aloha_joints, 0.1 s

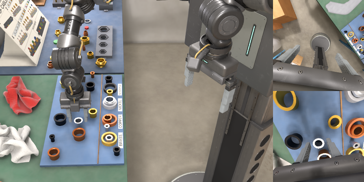R joints 78 44 -116 92 -56 -10 -99, 480 -358 47, 0 0 -100, -83 55 0, 49. L joints 133 23 -96 131 -70 36 -158, 363 136 465, 0 0 -100, 0 -100 0, 110. Torso joints 905. Camera 895 547 1020, -47 -60 -65, -80 60 2
[2.315, 0.410, -1.684, 2.295, -1.226, 0.629, -2.753, 1.00, 1.361, 0.764, -2.026, 1.604, -0.975, -0.168, -1.732, 0.45, 0.905]

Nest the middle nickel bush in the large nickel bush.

[2.315, 0.409, -1.684, 2.294, -1.226, 0.629, -2.753, 1.00, 1.361, 0.764, -2.026, 1.602, -0.975, -0.166, -1.734, 0.21, 0.905]
